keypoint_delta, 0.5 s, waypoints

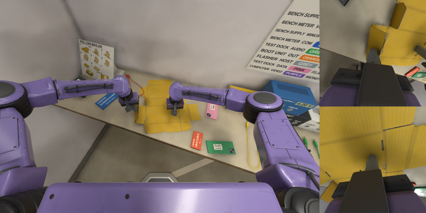R 88 672 410, 0 100 0, 100 0 7, 0. L -145 608 393, 16 99 1, 98 -16 6, 0. Base. Head 0 56. Camera 687, 0 83 56, 100 0 0

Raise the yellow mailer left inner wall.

R500507500495499499504499499 L563494505503500500503501500 B500500500 E500500
